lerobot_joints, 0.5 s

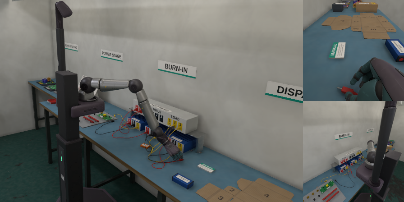R joints 55 85 -3 65 20 -20 40, 449 -577 34, 56 -14 -82, -24 -97 0, 7, tips 15 31 123, 16 63 124, 6 43 73, -10 40 66, -21 39 59. Torso joints 855. Base. Camera -727 -1516 887, 65 70 -29, 74 -67 5
{"j1.pos": 54.8, "j2.pos": 85.1, "j3.pos": -2.9, "j4.pos": 65.5, "j5.pos": 20.1, "j6.pos": -20.0, "j7.pos": 40.5, "grip.pos": 7, "thumb_x.pos": 15.4, "thumb_y.pos": 31.0, "thumb_z.pos": 123.3, "index_x.pos": 15.8, "index_y.pos": 62.7, "index_z.pos": 124.3, "middle_x.pos": 6.5, "middle_y.pos": 43.2, "middle_z.pos": 73.5, "ring_x.pos": -10.0, "ring_y.pos": 40.0, "ring_z.pos": 65.7, "little_x.pos": -21.1, "little_y.pos": 38.8, "little_z.pos": 59.3, "t1.pos": 855.3, "forward.pos": 0.0, "left.pos": 0.0, "turn_left.pos": 0.0}

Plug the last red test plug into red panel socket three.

{"j1.pos": 53.7, "j2.pos": 88.8, "j3.pos": -4.0, "j4.pos": 61.3, "j5.pos": 22.7, "j6.pos": -19.4, "j7.pos": 40.0, "grip.pos": 12, "thumb_x.pos": 14.6, "thumb_y.pos": 27.5, "thumb_z.pos": 124.6, "index_x.pos": 14.9, "index_y.pos": 66.3, "index_z.pos": 126.1, "middle_x.pos": 6.5, "middle_y.pos": 43.1, "middle_z.pos": 74.2, "ring_x.pos": -9.9, "ring_y.pos": 40.2, "ring_z.pos": 66.5, "little_x.pos": -20.9, "little_y.pos": 38.8, "little_z.pos": 60.0, "t1.pos": 855.3, "forward.pos": 0.1, "left.pos": 0.0, "turn_left.pos": 0.0}
